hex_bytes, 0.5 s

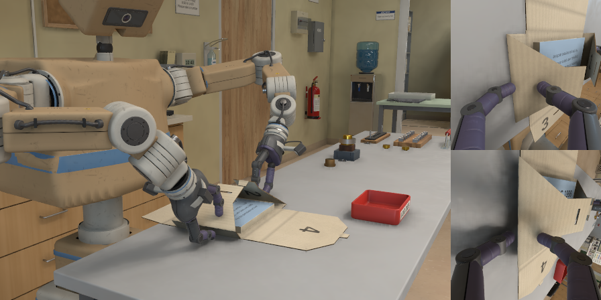R -23 307 884, 35 67 66, 31 -74 59, 30, tips 0 -23 146, 0 23 146. L 77 311 1117, -31 75 -59, -35 -66 -66, 28, tips 0 23 145, 0 -22 146. Base. Camera 338, 0 19 98, 100 0 0

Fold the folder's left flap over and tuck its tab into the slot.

8008A888C800800800C3780080C8058008008007FF827800800800800D138007CE7F480089C7DF800800800
